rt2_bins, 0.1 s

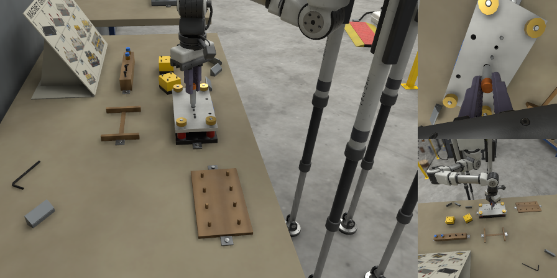R 618 130 110, 0 0 -100, 80 61 0, 15. Base. Camera 688 1062 608, -10 -81 -58, -99 11 2

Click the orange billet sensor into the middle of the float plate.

0 128 128 125 128 128 128 255 128 128 128
